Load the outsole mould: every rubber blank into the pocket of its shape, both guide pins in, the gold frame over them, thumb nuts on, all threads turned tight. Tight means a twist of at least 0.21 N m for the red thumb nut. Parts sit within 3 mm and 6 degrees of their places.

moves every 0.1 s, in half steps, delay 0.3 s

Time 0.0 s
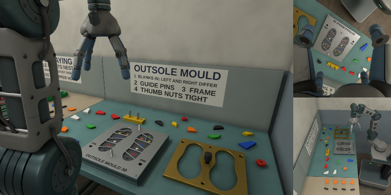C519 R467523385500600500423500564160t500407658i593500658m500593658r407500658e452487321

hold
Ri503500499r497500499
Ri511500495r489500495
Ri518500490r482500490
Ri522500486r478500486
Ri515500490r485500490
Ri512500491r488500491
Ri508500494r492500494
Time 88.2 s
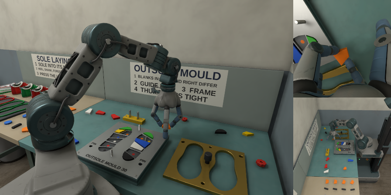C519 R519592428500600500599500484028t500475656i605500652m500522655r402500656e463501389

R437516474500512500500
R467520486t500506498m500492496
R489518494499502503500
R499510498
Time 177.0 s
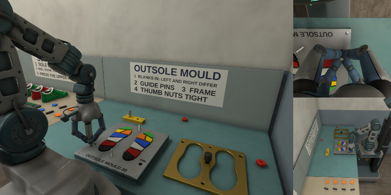C519 R444594401500600500468500595005t500487654i512500654m500510653r488500654e414487351

Rt500499500i501500500m500501500r499500500
Rt500497500i503500500m500503500r497500500
Rt500497500i503500500m500503500r497500500
hold
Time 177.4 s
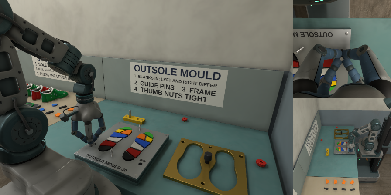C519 R444594401500600500468500595008t500485654i513500654m500512654r487500655e414487351

hold
Ri502500500m500503500r497500500
Rt500497502i505500502m500506502r495500502
R501494502t500495502i506500502m500507502r494500502
R501486502t500495502i506500502m500507502r494500502
R500478500t500496502m500505502
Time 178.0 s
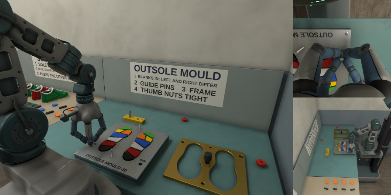C519 R444594401500600500468500595014t500482654i516500654m500515654r484500655e414487351

R500474500i503500501r497500501
R505474511i502500501
R513476527
R526484556
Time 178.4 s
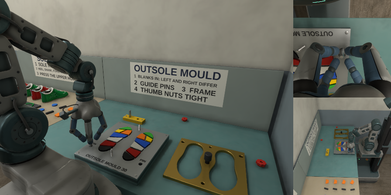C519 R444591401500600500468500595027t500477657i522500656m500523656r477500657e413487349

R538494584
R547500602
R548500605e552514595
R547500606
